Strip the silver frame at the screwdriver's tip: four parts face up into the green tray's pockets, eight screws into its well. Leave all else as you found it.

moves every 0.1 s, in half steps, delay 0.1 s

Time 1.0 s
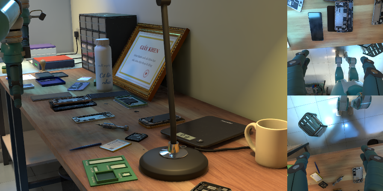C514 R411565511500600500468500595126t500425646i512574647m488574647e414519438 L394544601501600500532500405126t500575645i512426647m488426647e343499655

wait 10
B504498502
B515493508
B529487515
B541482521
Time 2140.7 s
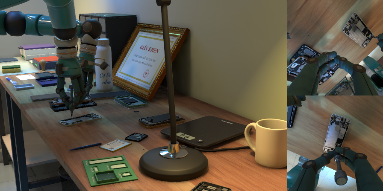C514 R439582548500600500580500440003t500491645i512509646m488513646e442488483 L443583586480595477467471410000t500506645i512496646m488497646e382523619

R500510502500524500500
R498512500t500518490i500492497m500479490
R500510500t500514493i500495498m500482492
R500506500
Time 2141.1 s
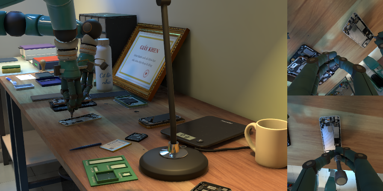C514 R439584548499600500560500420003t500491645i512509646m488513646e442487484 L443583586480595477467471410000t500506645i512496646m488497646e382523619

R500504500
R500504500
R500506500
Rt500516492i500493497m500481491
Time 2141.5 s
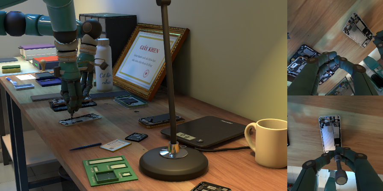C514 R439585548500600500560500420004t500490645i512509646m488513646e442488484 L442583586480595477467471410000t500506645i512496646m488497646e382523619

Rt500519490i500491496m500479490
Rt500521489i500490496m500478489
hold
hold
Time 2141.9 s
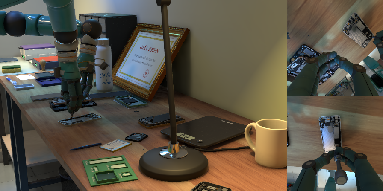C514 R439585548500600500560500420003t500491645i512509646m488513645e442488484 L442583586480595477467471410000t500506645i512496646m488497646e382523619

hold
hold
hold
hold
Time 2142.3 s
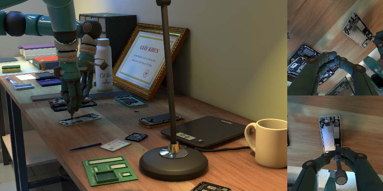C514 R439585548500600500560500420003t500491645i512509646m488513645e442488484 L442583586480595477467471410000t500506645i512496646m488497646e382523619

hold
hold
hold
Rt500518490i500492496m500479490
